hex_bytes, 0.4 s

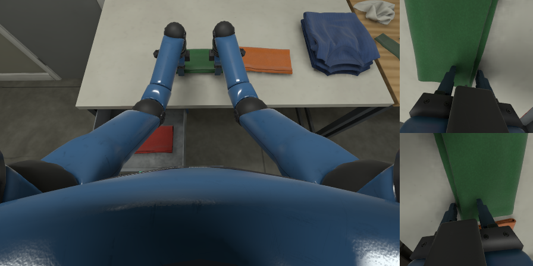R 85 682 603, 0 98 17, -2 -17 98, 49. L -90 683 600, -1 98 18, 2 18 -98, 49. Base. Head 0 69. Camera 1525, 0 93 36, 100 0 0

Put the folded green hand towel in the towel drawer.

8008058758008008007BD8008038228008008007AC800800800800800
